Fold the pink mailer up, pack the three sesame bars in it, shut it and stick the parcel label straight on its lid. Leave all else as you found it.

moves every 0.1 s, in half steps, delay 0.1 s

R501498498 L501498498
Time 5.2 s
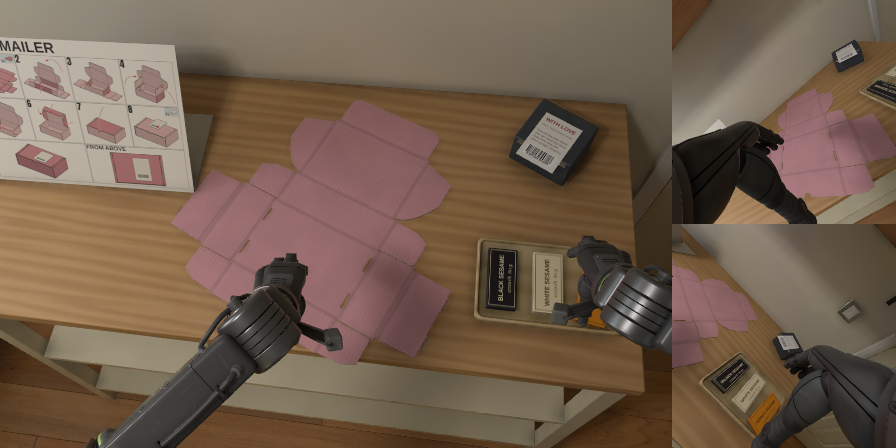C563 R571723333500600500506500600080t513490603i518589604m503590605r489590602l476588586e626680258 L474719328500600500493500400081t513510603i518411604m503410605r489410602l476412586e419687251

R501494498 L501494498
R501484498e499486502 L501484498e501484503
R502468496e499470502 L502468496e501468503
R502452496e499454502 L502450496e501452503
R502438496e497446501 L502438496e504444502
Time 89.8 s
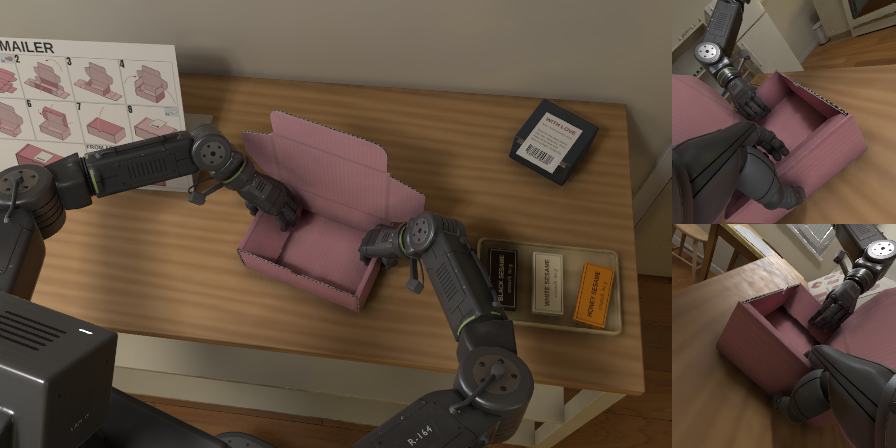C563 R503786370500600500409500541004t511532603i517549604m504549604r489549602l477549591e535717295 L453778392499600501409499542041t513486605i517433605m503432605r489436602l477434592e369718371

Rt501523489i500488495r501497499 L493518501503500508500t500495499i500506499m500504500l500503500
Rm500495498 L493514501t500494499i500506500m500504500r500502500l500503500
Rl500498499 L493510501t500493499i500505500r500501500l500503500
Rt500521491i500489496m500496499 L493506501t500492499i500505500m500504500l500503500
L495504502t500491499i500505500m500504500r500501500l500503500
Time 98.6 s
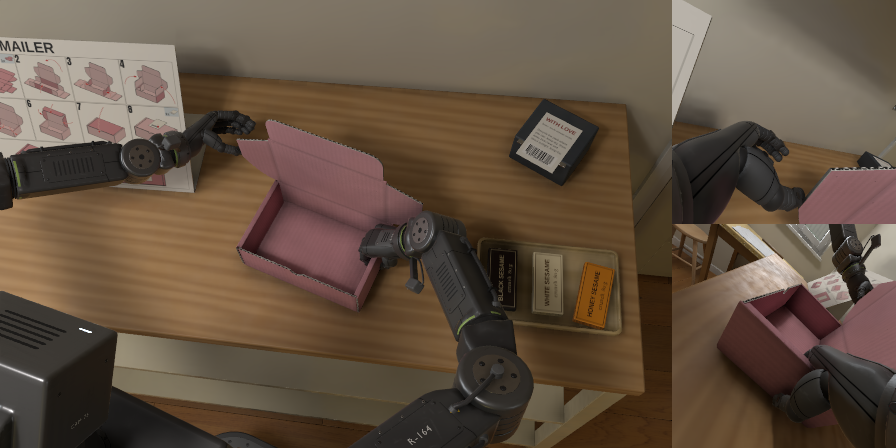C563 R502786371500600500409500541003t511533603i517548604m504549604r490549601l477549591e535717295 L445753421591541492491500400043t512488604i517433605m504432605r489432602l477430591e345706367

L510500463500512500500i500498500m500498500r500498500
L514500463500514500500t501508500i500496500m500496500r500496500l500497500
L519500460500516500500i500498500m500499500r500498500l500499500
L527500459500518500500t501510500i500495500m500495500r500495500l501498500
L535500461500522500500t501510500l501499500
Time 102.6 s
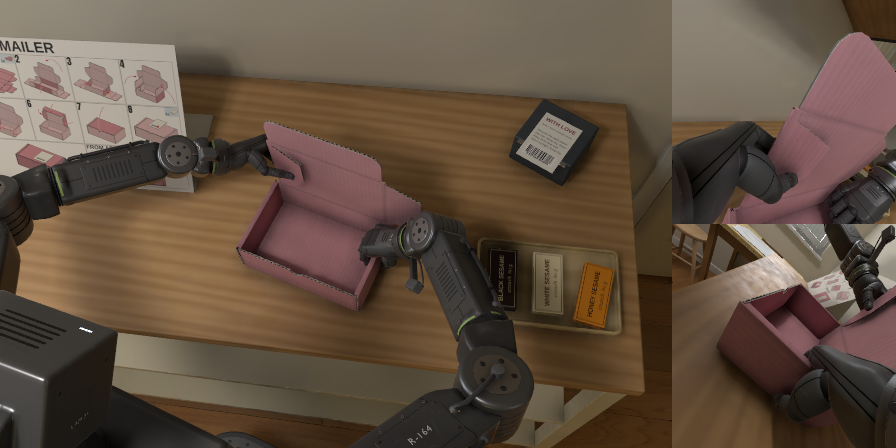C563 R502786371502600501409501542004t511532603i517549604m504550605r489550602l477549591e536716294 L466753403579541455450500413004t513472603i519456604m502455605r490454601l476456592e356720368

Rt500499500i500501500m500501500r500502500l500502500 L492500508t499501500i499498500m499498500r500498500l499498500
R496472489511502496500t500499499i500502499m500502499r500502499l500503500 L489498504t499501500i500498500m499497500r500497500l500497500
R494442480520500498500t500498500i500502500m500502500r500503500l500503500e532464462 L487498499t499501500i500497500m499497500r500496500l500496500
R493408475531500505500t501489501i500510501m500509500r500508500l500508500 L484498497t499507500i499489500m499489499r500492500l500489500
R497388477535502515500t501488501i500511501m500509500r500509501l500509500 L479498497t499515500i499482499m500482499r500488501l500481499
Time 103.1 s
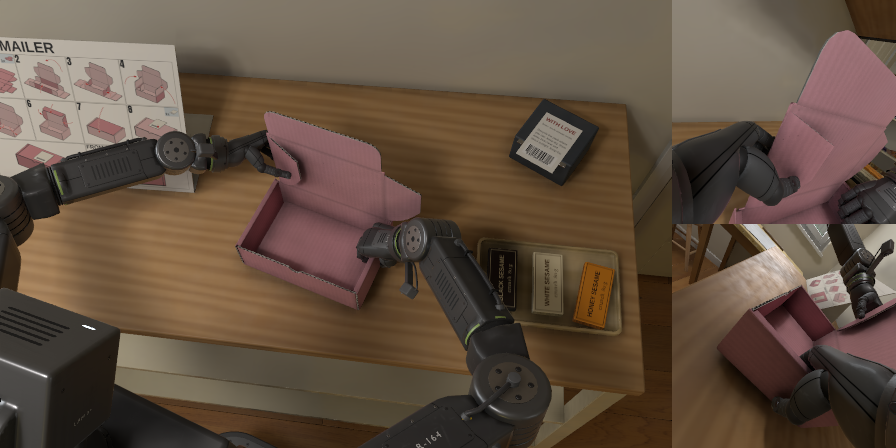C563 R502779369506599510410501543010t511530603i517552604m504553605r489553601l477553592e539713291 L465753405579541455450500413013t513476603i517451605m501451605r490451601l476452592e355720368

R512392473530502511500t501492501i500507501m500506501r500506500 L472498499500494500500t499522500i500475498m502476498r499484502l501482500
R533410455521500492500t501491500i501508500m500508500r500508500l500509500 L462498501500486500500t500522499i501481499m502481499r500487501l501485500
R556440448512492477500t501488500i501511500m500512500r500512500l500511500 L447498507500470500500t501515500i501492501m502491501r500488500l501492500
R575470454508478477500t500485500i500514500m500514500r500514500l500514500 L431498518502456501500t501502500i501501501m501499501l501495499
R591494472503464484500i500509500m500509500e506496476 L426498516513460501500t500490501i500510501m501507501r500505500l500505499
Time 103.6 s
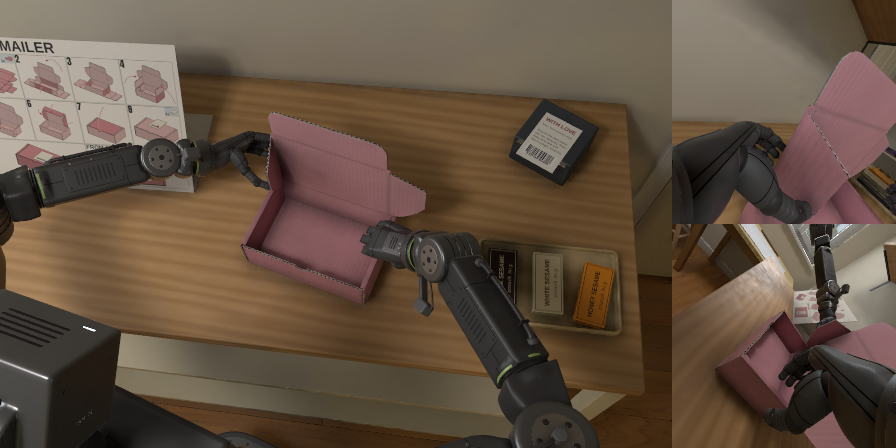C563 R508761362508596527409496542043t513513604i518569605m503568605r489568602l477568592e547704275 L457753406583542463460500408064t513502603i518426605m502426604r489431602l477429592e349718366

R602512490501452492500t500494500i500503500l500505499e496512509 L434500502533484505500t500485501i500513501m501512501r500505500l500509500
R588516499501456498500r500501500e492512523 L450506485552508512500t500487501i500508501m501511501r500505500l500504500
R554512502500470500500e492512523 L459508473560524517500t500489500i500505500m500505500r500505500l500504500
L464506467564530519500t500497500i500502500m500503500
L462506466566530520500t500497500
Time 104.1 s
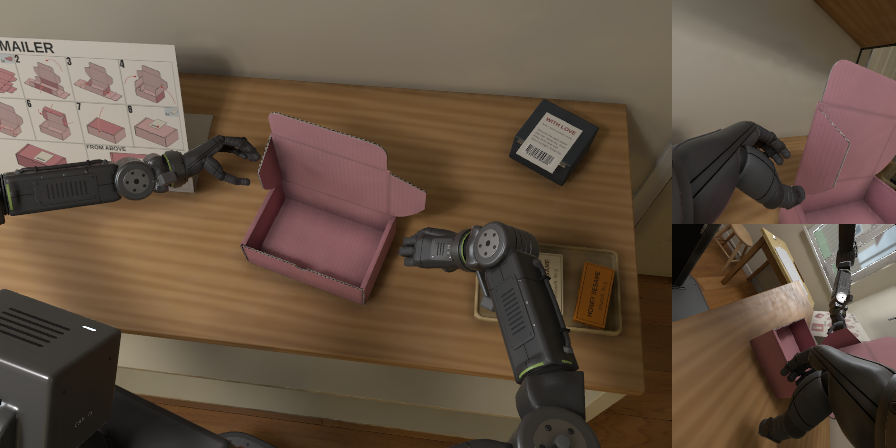C563 R525762361504595531401500516057t513504604i518574605m503574605r489575602l477573592e547705273 L446754406582554481463524410035t513485605i518438606m503438605r489437602l477436592e339711363

L460506467566530518500t500497499i500504499
L457506468566528518500t501484497i500509498m500505499
L458508466566530518500t500497500i500502500m500501500
L461508465566530518500t500502501i500497501m500499500
L459510465566530518500i500495501
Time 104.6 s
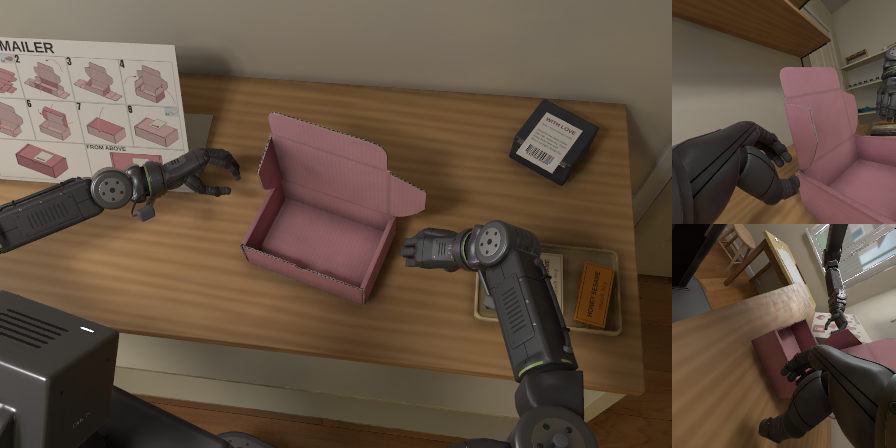C563 R525762361505595530401500515057t513504604i518574605m503574605r489575602l478573592e547705274 L437756399570571496441554440022t513477604i518444605m503441605r489439602l477437592e331728349

L452510464564530517500
L443510466557530514500
L437508470544530510500
L426508474526528505500
L410508476512528503500e469498456
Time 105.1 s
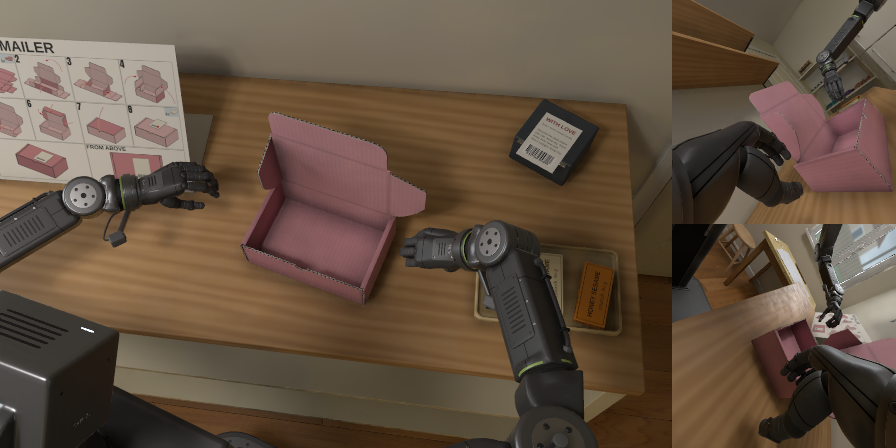C563 R525762361505595530401500515057t513504604i518574605m503574605r489575602l478573592e547705274 L424759393563577513425564483030t513482605i518440606m503439605r489439602l477437592e324735336

L395510476504528502500e466488457
L386508476500528500500e467482461
L404506480498522499500e475484472
L440504487498514499500e487490485
hold
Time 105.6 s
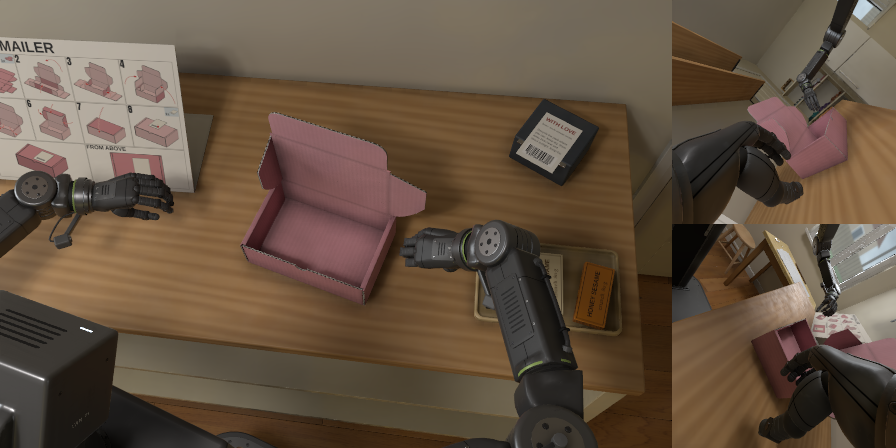C563 R525762361505595530401500515057t513504604i518574605m503574605r489575602l478573592e547705274 L405761389564577505423564496030t513482605i518440606m503439605r489439602l477437592e318732328

hold
hold
hold
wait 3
R500498496
hold
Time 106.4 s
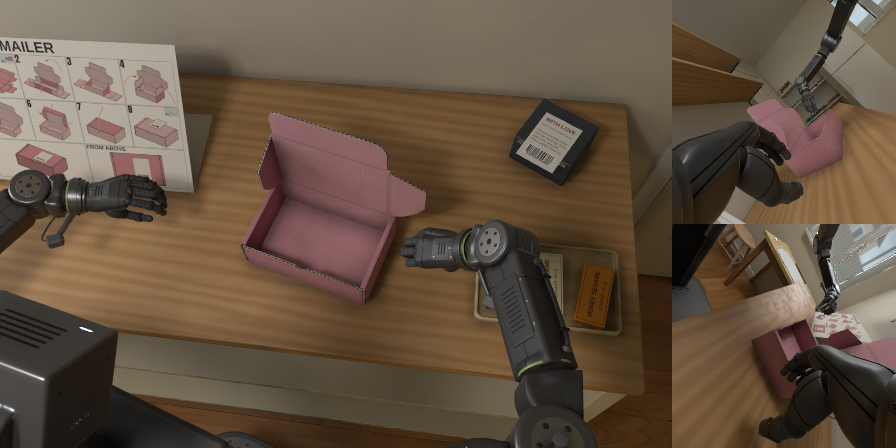C563 R525762361505595530401500515057t513504604i518574605m503574605r489575602l478573592e547705274 L403761389564577503423564497030t513482605i518440606m503439605r489439602l477437592e318732328

hold
hold
B500499500
B504492500
B510479500
B517465500
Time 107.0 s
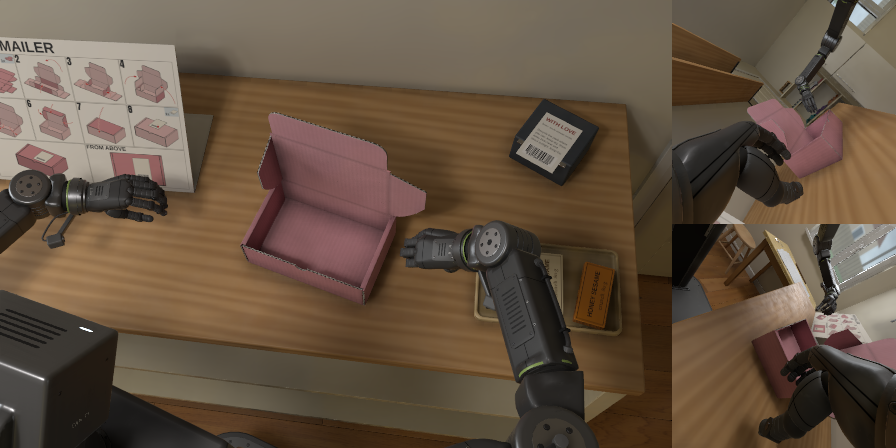C563 R525762360505595530401501515057t513504604i518574605m503574605r489575602l478573592e548705274 L404761388564577503423564497030t513482605i518440606m503439605r489439602l477437592e319732328

B522455500
B524450500
R503500499 B523453500
B518461500
B512475500
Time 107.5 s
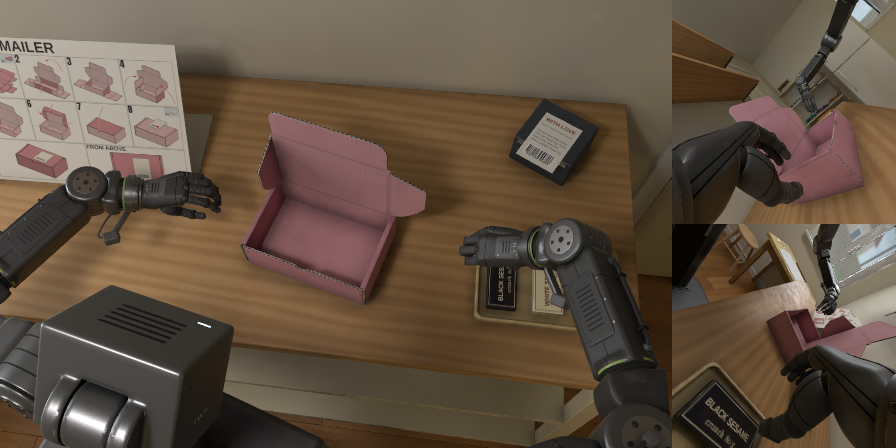C563 R552763361504595530401500515057t513504604i518574605m503574605r489575602l478573592e573705274 L430761389563577503423563497030t513482605i518440606m503439605r489439602l477437592e344732328

B505489500
hold
hold
hold
hold
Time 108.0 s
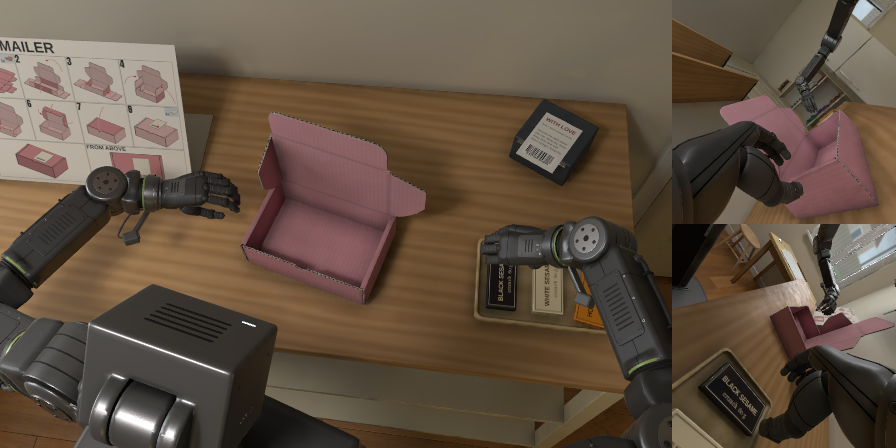C563 R557762361505595530401501515057t513504604i518574605m503574605r489575602l478573592e580705274 L436761389564577503423564497030t513482605i518440606m503439605r489439602l477437592e351732328

hold
hold
hold
R496502498
R498530499t500499500i500501500m500501500r500501500l499504499
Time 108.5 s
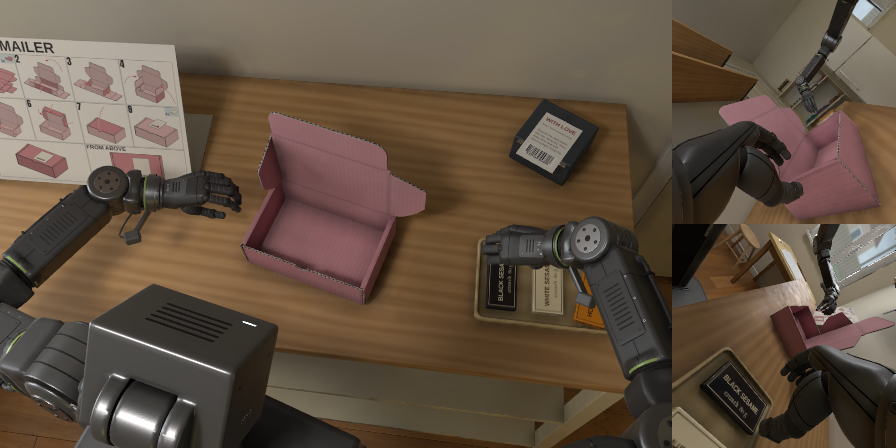C563 R558762361505595530401500515057t513504604i518574605m503574605r489575602l478573592e580705274 L436761389564577503423564497030t513482605i518440606m503439605r489439602l477437592e351732328

R498562499
R496586500
R496590500
R496574498
R499550497
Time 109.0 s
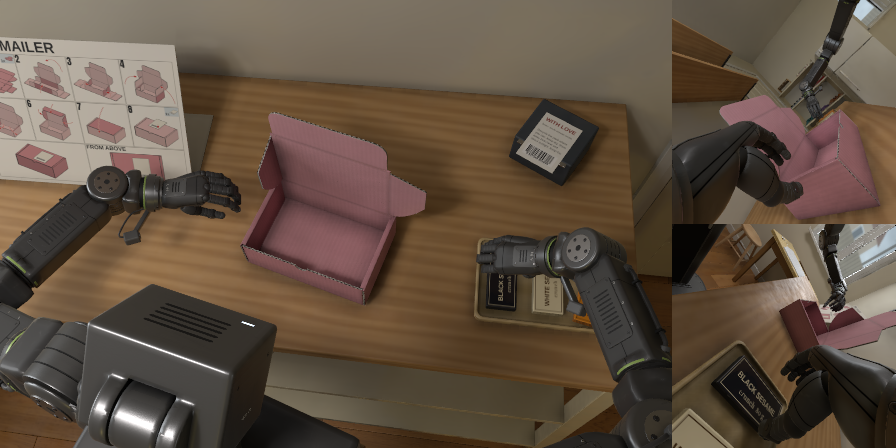C563 R558774361504595530401500515059t513504604i518575605m503575605r489576602l477577591e579711276 L436761389564577503423564497030t513482605i518440606m503439605r489439602l477437592e351732328

R502528496
R503512497
R505502498
R506498496
R506496496
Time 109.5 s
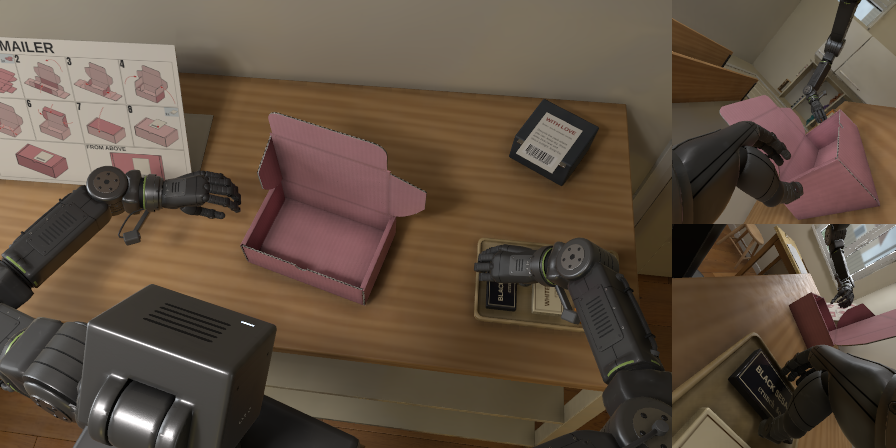C563 R558781361505595530401500515059t513504604i518575605m503575605r489576602l477577591e577715277 L436761389564577503423564497030t513482605i518440606m503439605r489439602l477437592e351732328

R506496496
R503502497e499496506
R501510498
R498516499
R498516499
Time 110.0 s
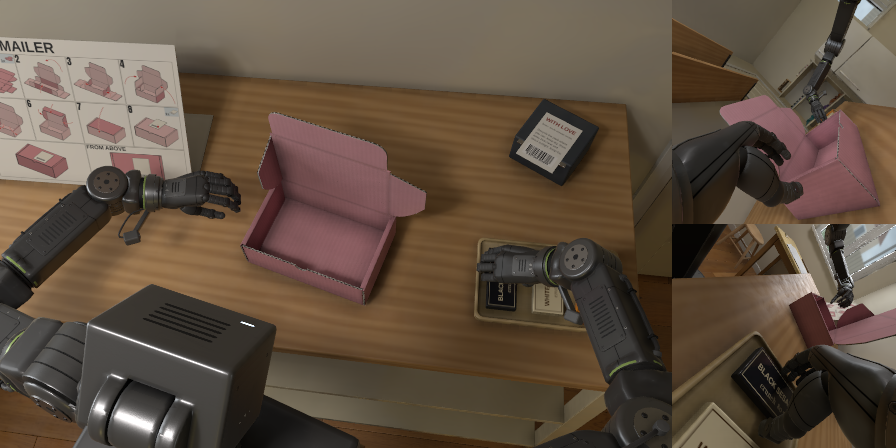C563 R559782361505595530401500515059t513504604i518576605m503575605r489576602l477577591e577714277 L436761389564577503423564497030t513482605i518440606m503439605r489439602l477437592e351732328

hold
R499504497
hold
Rt500506500i500495500m500494500r500494500l500495501
Ri500489500m500489500r500489500l500490501
Rm500493500r500495500l500494500
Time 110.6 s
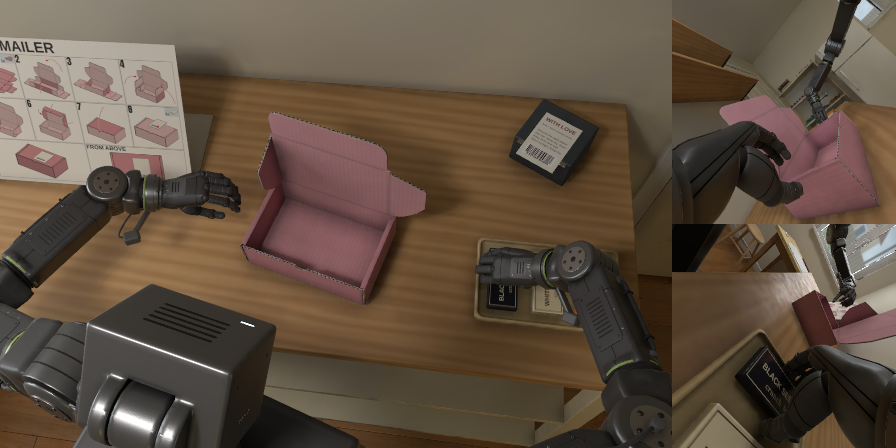C563 R559784361505595530401500515058t513504604i517575605m503574605r489575602l477576591e577715278 L436761389564577503423564497030t513482605i518440606m503439605r489439602l477437592e351732328

Rt500501500i500495500m500495500r500495500l500496500
Rt500504500i501500500m500499500r500496500l500497500
Rt501513499i500496499m500497499r500496500
Rt501521498i500491499m500495499
Rt501523497i500489499m500494499
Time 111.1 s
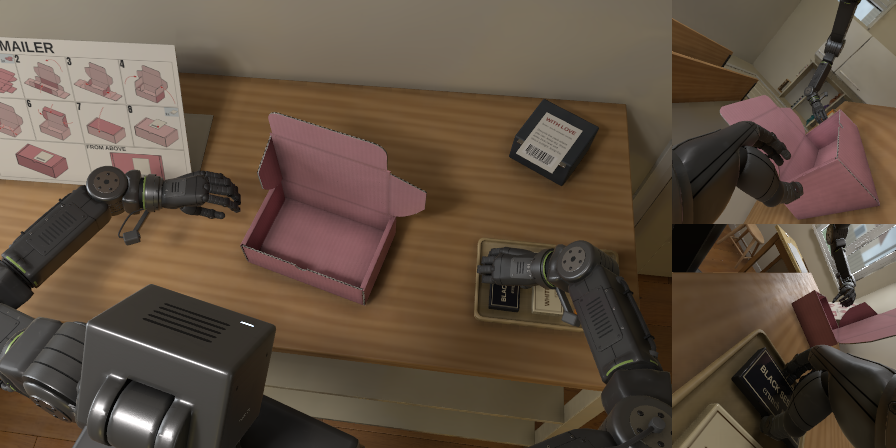C563 R559784361505595530401500515049t513508604i517569605m503569605r489565602l477566592e577715278 L436761389564577503423564497030t513482605i518440606m503439605r489439602l477437592e351732328

Rt501523497i500488499m500492499r500497500l500499500
Rl500498500
Rt501522496
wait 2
R501472498
R493446497500502500500
R450424494500510500500
R400420489500520500500t500522496r501497499e518454475
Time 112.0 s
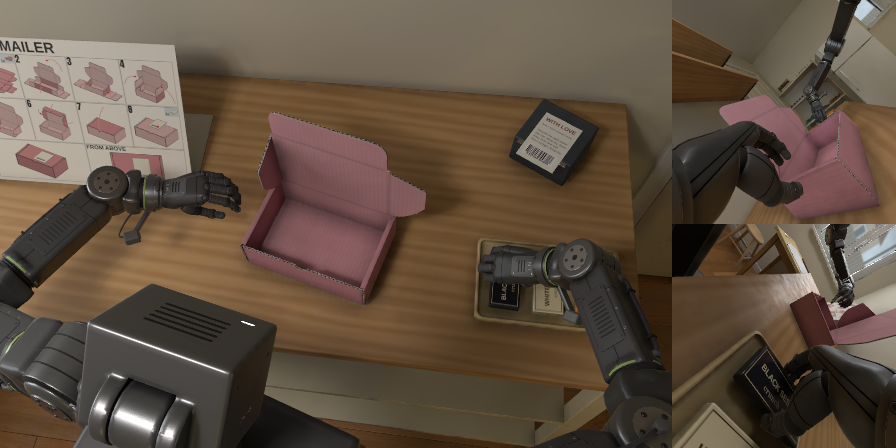C563 R558779361505595530401500515047t513510604i518569605m503569606r489565602l477564592e578712276 L436761389564577503423564497030t513482605i518440606m503439605r489439602l477437592e351732328

R360420485500530500500e515444485
R345420485501532503500
R339428493501530503500
R340440507501524503500
R341458529501516503500
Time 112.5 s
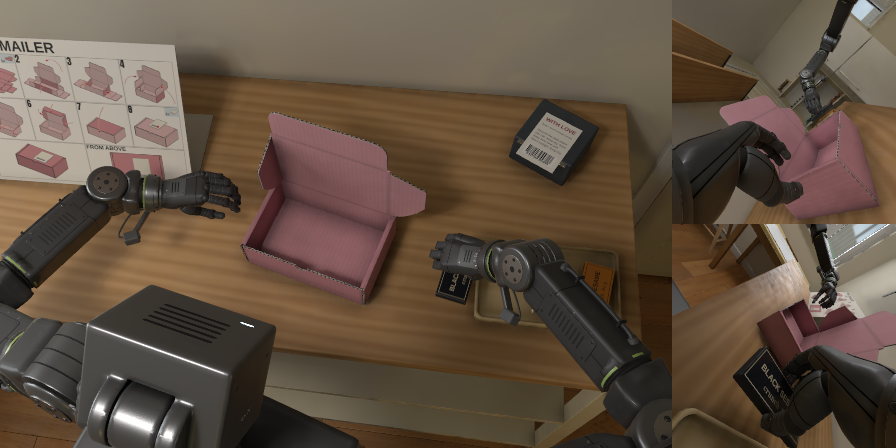C563 R533764359511595529406501534047t513510604i518569605m503569606r490565602l477564592e580703275 L436761389564577503423564497030t513482605i518440606m503439605r489439602l477437592e351732328

R344474548
R345488561e431504627
R344496567e415506631
R341502570e398512628
R345508570e388520617
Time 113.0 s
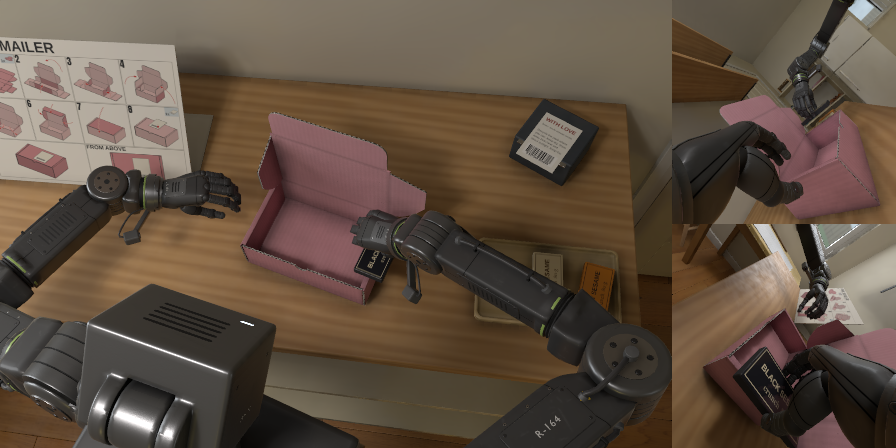C563 R500759369513595528408501540047t513510604i518569605m503569606r490565602l477564592e569701299 L436761389564577503423564497030t513482605i518440606m503439605r489439602l477437592e351732328

R364530561e391534594
R392558547e402544570
R433600528
R468628512
R492618503
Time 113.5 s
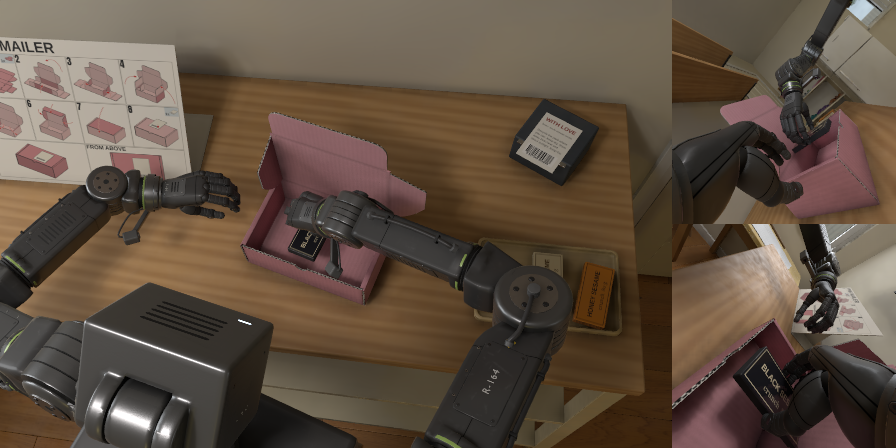C563 R473768381513595528408501540047t513510604i518569605m503569606r490565602l477564592e548708318 L436761389564577503423564497030t513482605i518440606m503439605r489439602l477437592e351731328

R501586498t499517498i500491499m500493499r500498500
R503546497t500506500i500497500m500498500r500499500
Rt500499500i500501500m500501500r500501500l500501500
R502506496t500499500m500501500r500502500l500502500
Rt500499500i500502500m500502500r500503500l500503500
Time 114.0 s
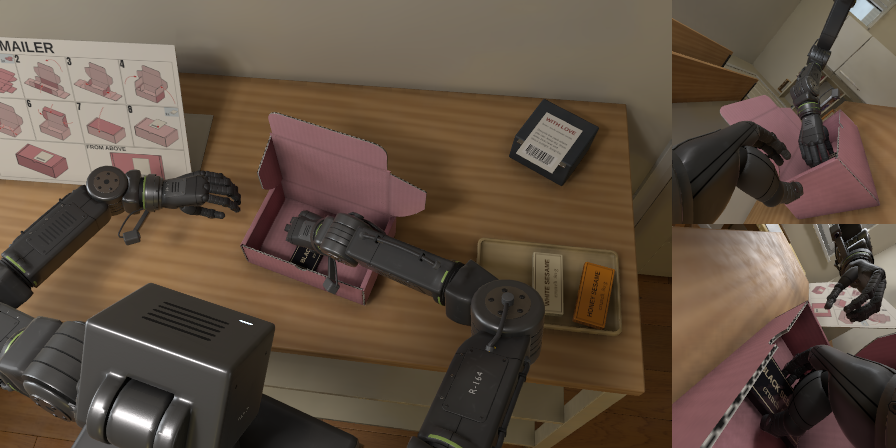C563 R472785382512595528408500540049t513508605i518570605m503569606r490565602l477564592e544718317 L436761389564577503423564497030t513482605i518440606m503439605r489439602l477437592e351731328

Rt500498500i500502500m500503500r500503500l500503500
Rt500494500i500506500m500505500r500507500l500507500
Rt500496500i500504500r500508500l500508500
hold
hold
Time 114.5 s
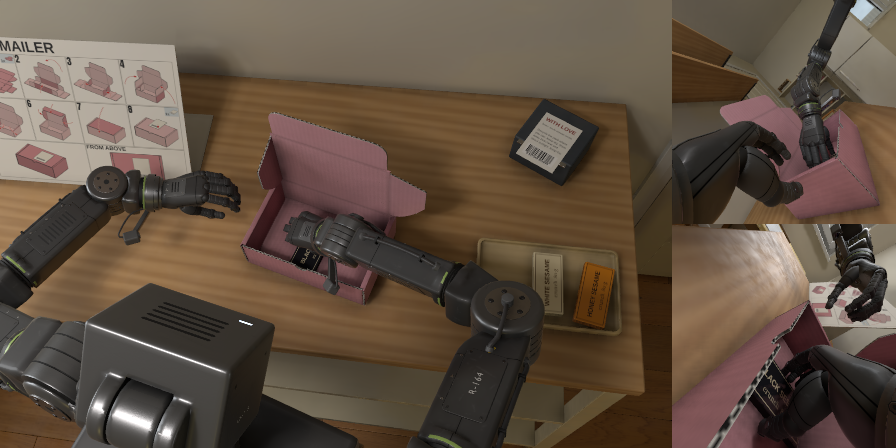C563 R472785382512595528408500540059t513503605i518575605m503574606r490572602l477573592e544719317 L436761389564577503423564497030t513482605i518440606m503439605r489439602l477437592e351732328

Rt499501500l500502499
hold
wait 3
R503498497
hold
hold
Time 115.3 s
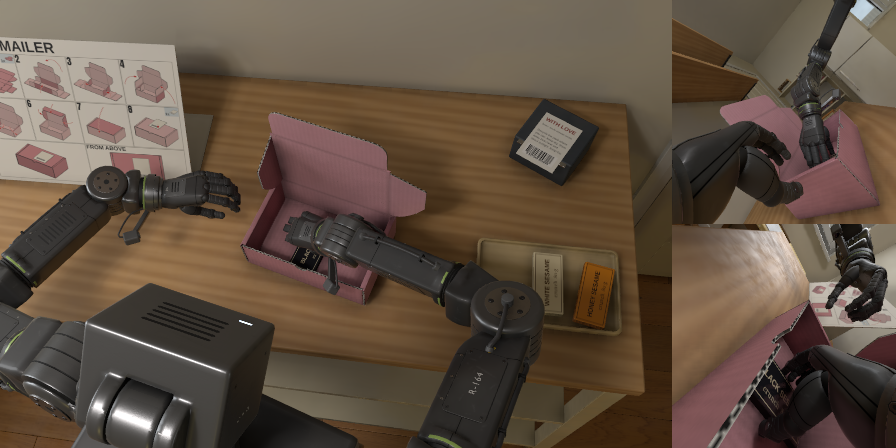C563 R472785382512595528408500540059t512504605i518575605m503575606r490575602l478574592e544719317 L436761389564577503423564497030t513482605i518440606m503439605r489439602l477437592e351732328

hold
R501476498
R501454498
R501436498
R502428495t500498500i500501500m500501500r500502500l499505498
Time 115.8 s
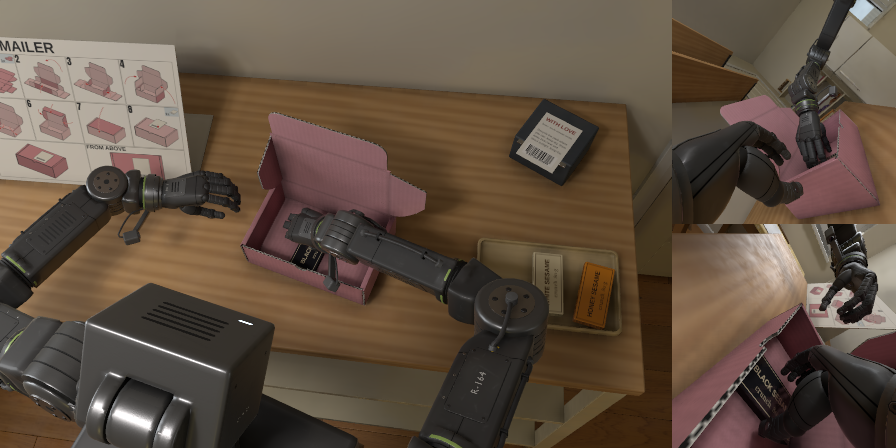C563 R472779382512595528408500540059t512504605i518575605m503575606r490575602l478574592e545716317 L436761389564577503423564497030t513482605i518440606m503439605r489439602l477437592e351732328

R517410490e529442498
R539398480
R578410462i500501500
R614436443
R640464430
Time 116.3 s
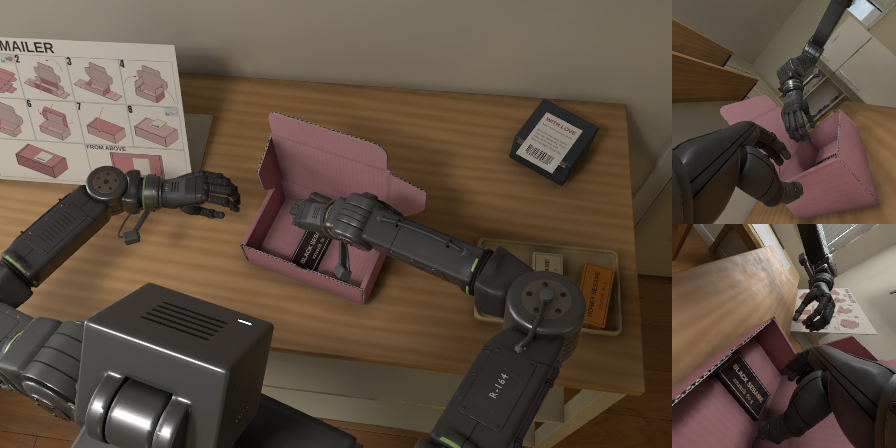C563 R483761377513595529408500540062t512502605i518577605m503576606r490577602l477576591e557704311 L436761389564577503423564497030t513482605i518440606m503439605r489439602l477437592e351732328

R650484426e604472386
R654496432498496499500
R656502442498494499500
R662506455498490499500
R667510468498486499500
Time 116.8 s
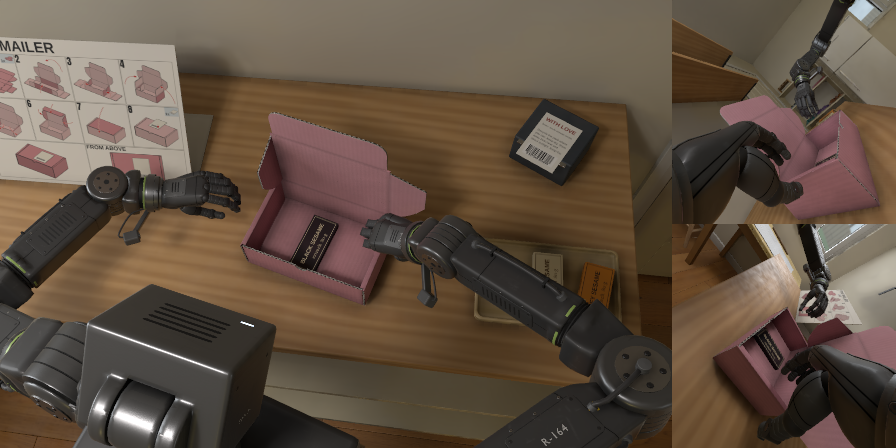C563 R515760364512595529407500537062t512502605i518577605m503576606r490577602l477576591e576701287 L436761389564577503423564497030t513482605i518440606m503439605r489439602l477437592e351732328

R670514476498484499500
R670516480500482500500
R671516483500482500500
R671514483500480500500e507514470
R676518483500482500500e501512487
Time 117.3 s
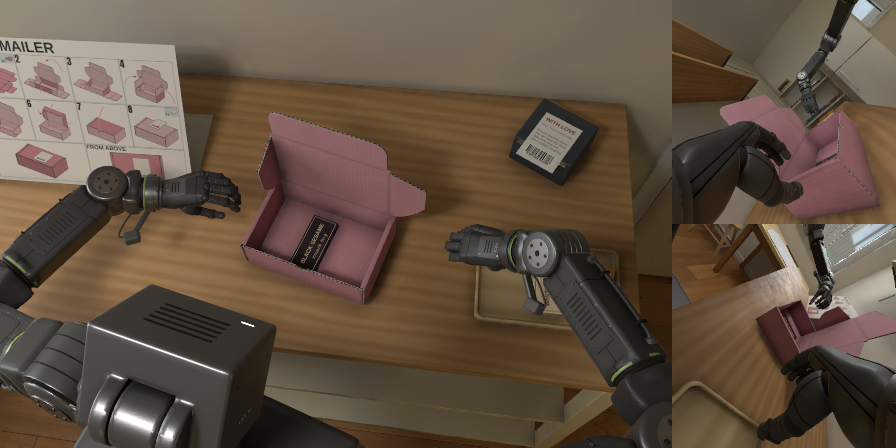C563 R550763361507595530403500525062t512502605i518577605m503576606r490577602l477576591e581705273 L436761389564577503423564497030t513482605i518440606m503439605r489439602l477437592e351732328

R672524481500482500500e496514509
R640546485500486500500
R595566487501490498500
R549558493499494497500
R519534495
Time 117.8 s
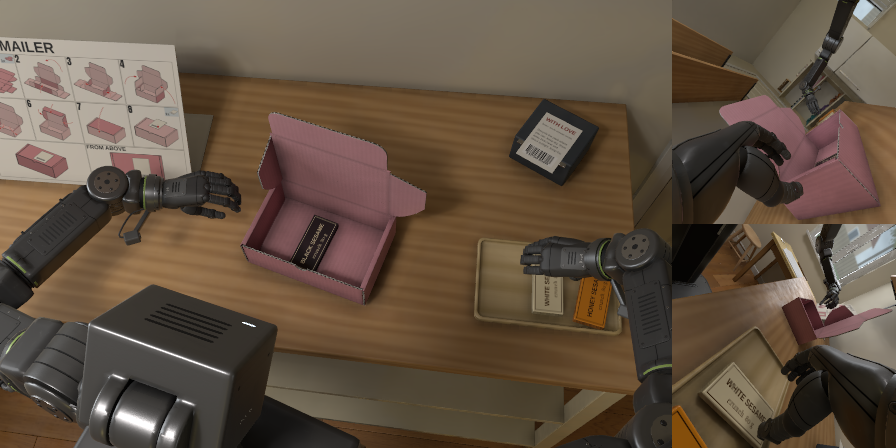C563 R576771358503595531401499515062t512502605i518577605m503576606r490577602l477576591e580708275 L436761389564577503423564497030t513482605i518440606m503439605r489439602l477437592e351732328

hold
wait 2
R501500498
hold
hold
R499518497
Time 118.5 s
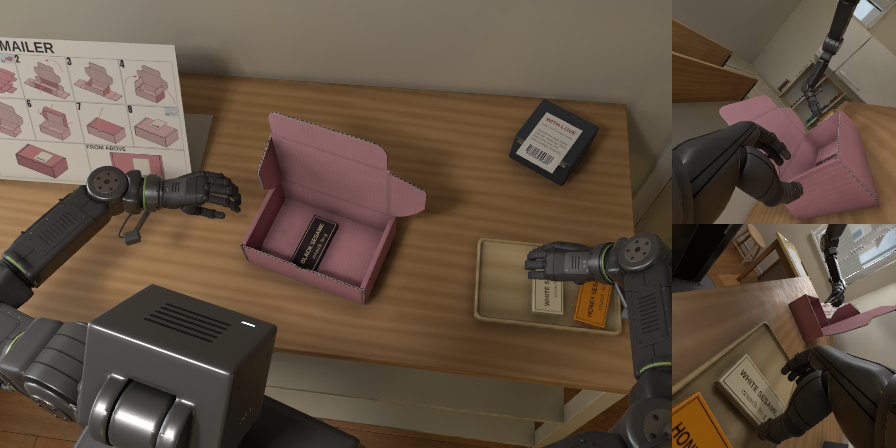C563 R578774358504595530401500514062t512502605i518577605m503576606r490577602l477576591e579710276 L436761389564577503423564497030t513482605i518440606m503439605r489439602l477437592e351732328

R497536497500502500500
R499544497
R498540499
R498534499
R498528499
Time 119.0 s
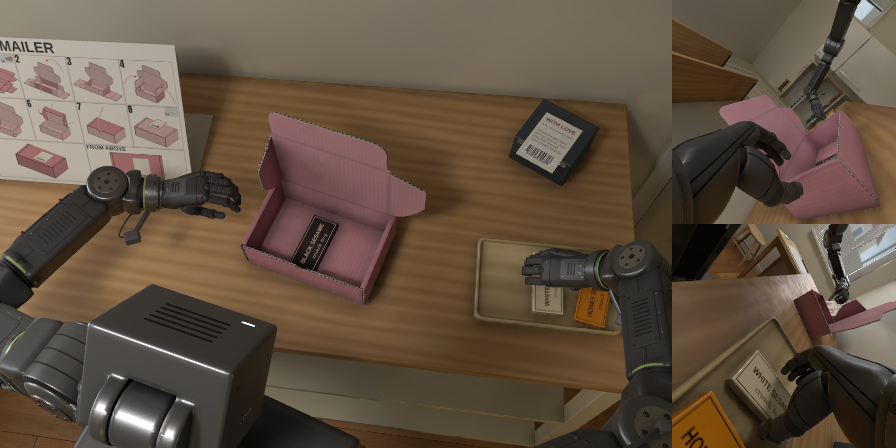C563 R577781358504595530401500515062t512502605i518577605m503576606r490577602l477576591e577714278 L436761389564577503423564497030t513482605i518440606m503439605r489439602l477437592e351732328

R499518497
hold
R499502497
Rt500502500i500498500m500498500r500497500l500497500
Rt500507500i500492500m500492500r500491500l500495500
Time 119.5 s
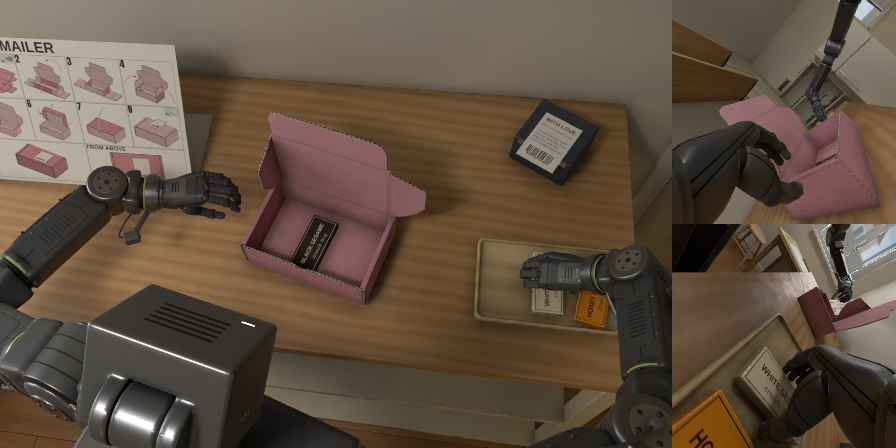C563 R577784358505595530401500515062t512502605i518577605m503576606r490577602l477576591e577716279 L436761389564577503423564497030t513482605i518440606m503439605r489439602l477437592e351732328

Rt500511500i500488500m500489500r500489500l499496500
Rt500504500i500497500m500500499r500496500l499500499
Rt500505500i500498500m500499499r500497500l499499498
Rt501513499i500496500m500497499
Rt501521497i500490499m500494499
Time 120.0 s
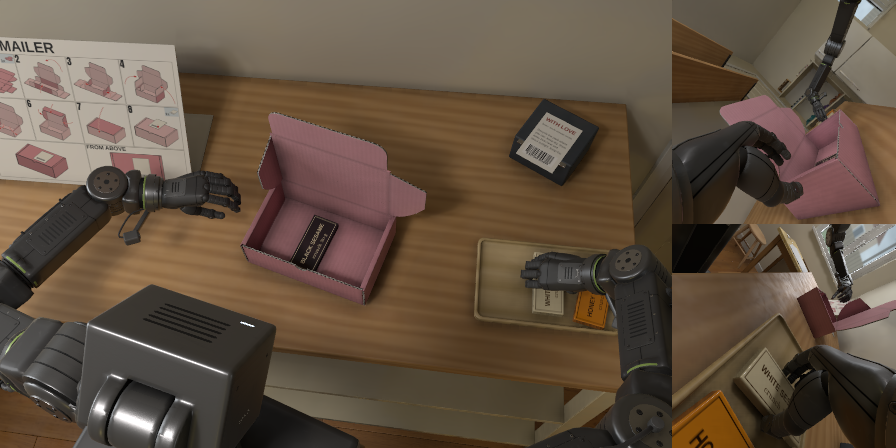C563 R577784358504595530401500515050t512508605i517571605m503571605r490568602l478568593e577716279 L436761389564577503423564497030t513482605i518440606m503439605r489439602l477437592e351732328

hold
Rt501521497i500487499m500491499r500495500l500498500
Ri500486499
hold
Rt500521496i500487499
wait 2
R501472498
R492446499500502500500e513470486
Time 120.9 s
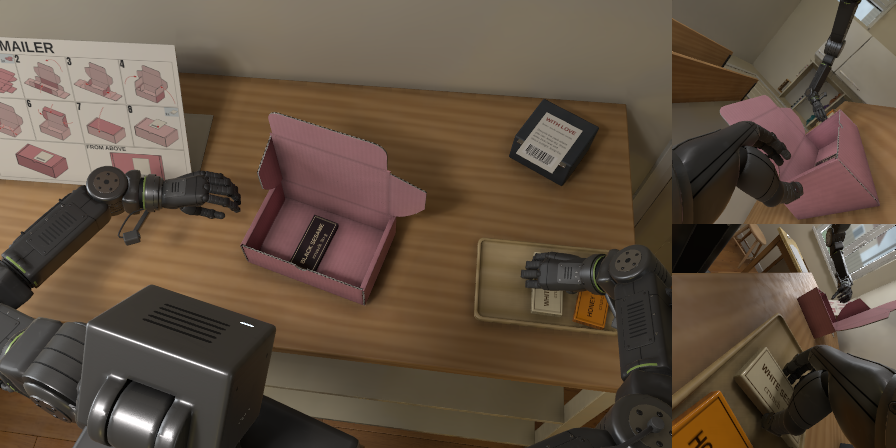C563 R577784358504595530401500515047t513510605i517569606m503570605r489566602l477566592e577716279 L436761389564577503423564497030t513482605i518440606m503439605r489439602l477437592e351732328

R446432498501508498500e522458466
R395434496500514500500e522458459
R354440495500520500500e518462458
R337442494501522503500e512464477
R331444496501522503500e507464494
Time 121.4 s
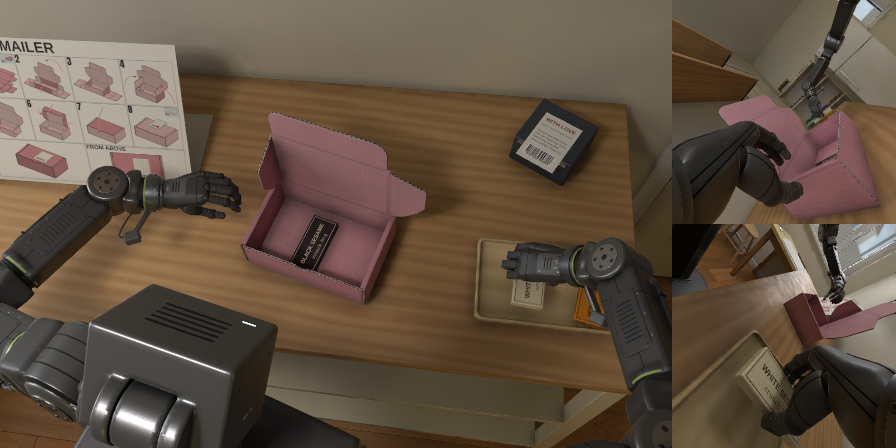C563 R564773358508595530402501522047t513510605i517569606m503569606r489565602l477565592e580708272 L436761389564577503423564497030t513482605i518440606m503439605r489439602l477437592e351732328

R331444498501522503500e501462518
R331448503501520503500
R331452511501518503500
R334464530501512503500
R338476547
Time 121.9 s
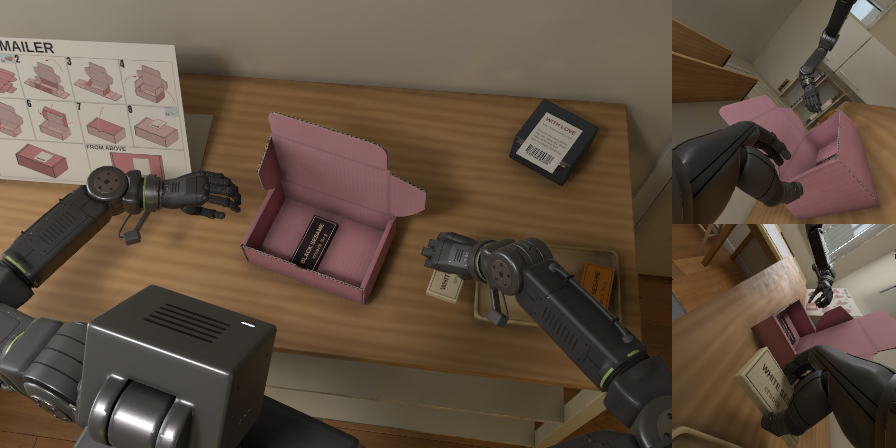C563 R529762358513595528407501537047t513510605i517569606m503569606r489565602l477565592e580701276 L436761389564577503423564497030t513482605i518440606m503439605r489439602l477437592e351732328

R342488562e435502629
R349500567e419508630
R369526561e419522611
R396558548t499522496m501492498e423542586
R434600530e440566552
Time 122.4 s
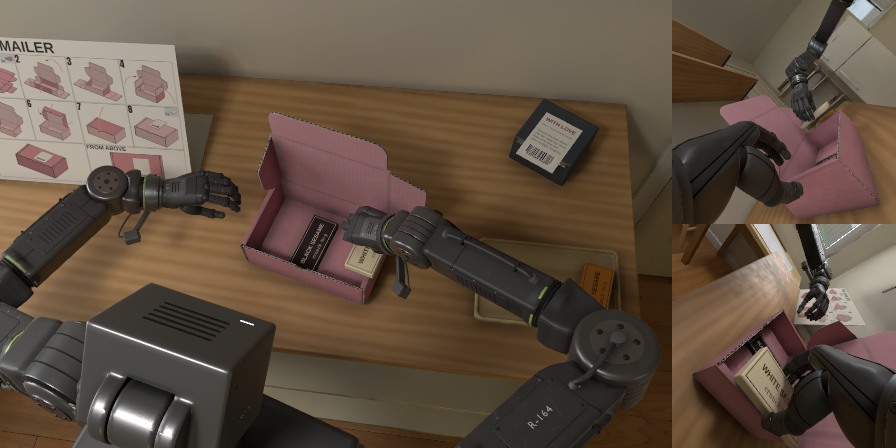C563 R497760371513595528408501540047t513510605i517569606m503569606r489565602l477565592e567701302 L436761389564577503423564497030t513482605i518440606m503439605r489439602l477437592e351731328

R468630514e454582526
R490620502e471574507
R501588498t499516498i500491499m500494499e480554500
R503548497t500506500i500497500m500498500r500499500e490530498
Rt500499500i500501500m500501500r500501500l500501500e496514498
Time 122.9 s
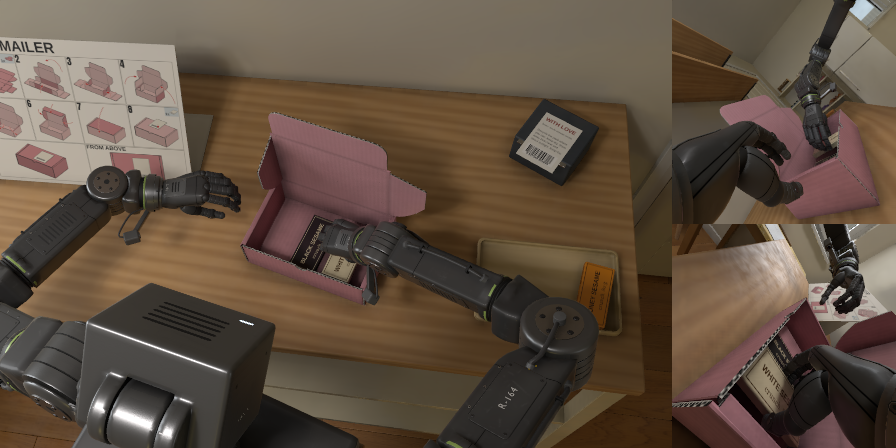C563 R488782375512595528408500540047t512510605i517569606m503569605r489566602l477565592e557714309 L436761389564577503423564497030t513482605i518440606m503439605r489439602l477437592e351732328

Rt500499500i500502500r500502500l500502500
Rt500499500i500502500m500502500r500503500l500503500
Rt500498500i500502500m500502500r500504500l500503500
Rt500494500i500505500m500505500r500508500l500507500
Rt500495500i500504500m500504500r500508500l500509499
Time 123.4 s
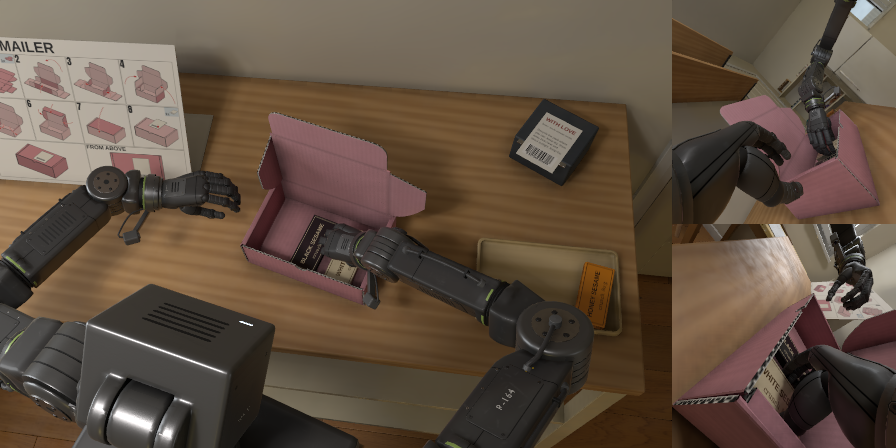C563 R488785375512595528408500540053t512507605i518572606m503572606r489569602l477569592e557716309 L436761389564577503423564497030t513482605i518440606m503439605r489439602l477437592e351732328

Rt500497500i500502500m500502500
hold
hold
Rt500501500
Rm500501500
Rl499500500
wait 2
R499476497
R499454497
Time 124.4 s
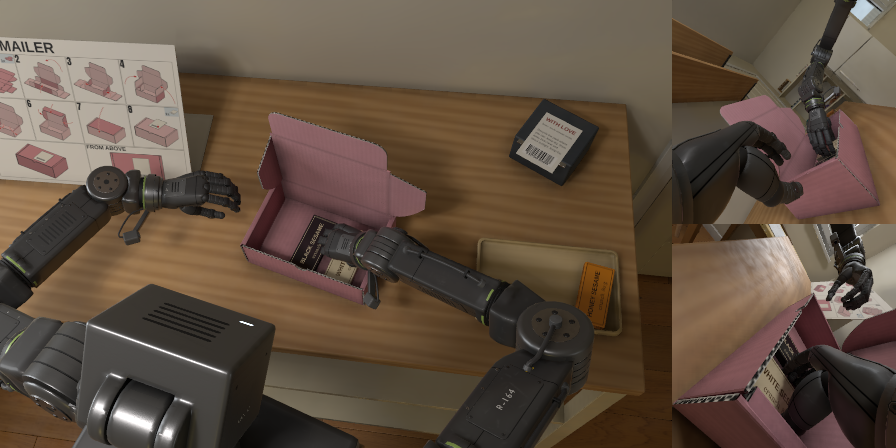C563 R488785375512595528408500540059t512503605i518575606m503575605r489576602l477577591e557716308 L436761389564577503423564497030t513482605i518440606m503439605r489439602l477437592e351732328

R501434498
R504426495
R518408488
R541394476e543430471
R579408458
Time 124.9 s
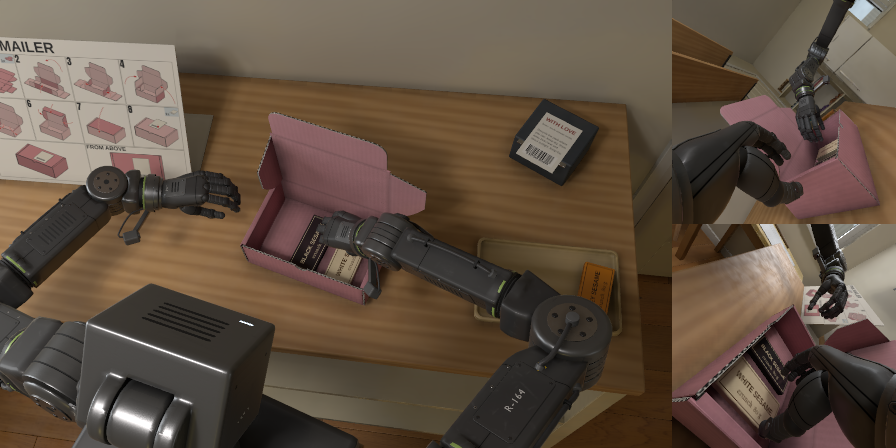C563 R491768374512595528408500540059t512504605i518575606m503575605r489576602l477577591e562706307 L436761389564577503423564497030t513482605i518440606m503439605r489439602l477437592e351732328

R613436442
R639470436
R656490444
R666502455500498500500
R670508465500496500500
